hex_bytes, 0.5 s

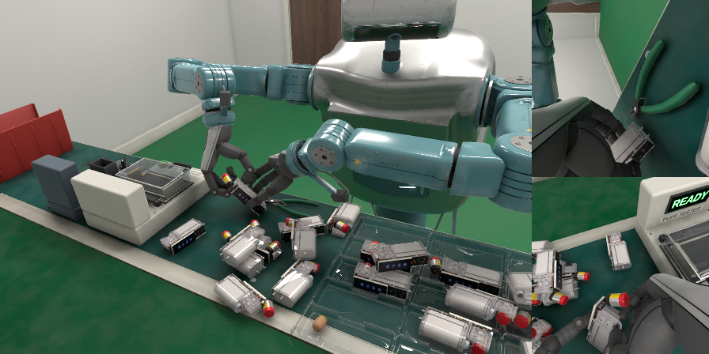R -84 426 701, 63 71 -32, -78 59 -22, 6, tips 18 31 107, 18 62 108, 7 43 72. L -68 439 687, -78 61 -13, 9 -9 -99, 35, tips 15 -22 124, 22 -73 125, 5 -72 125. Camera 476, -4 50 87, 100 9 0

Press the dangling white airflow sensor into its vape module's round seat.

7B88167926A45F16C7EFB8008008008008008007FA801810800800800800800800C8F80C800800800800800800800800
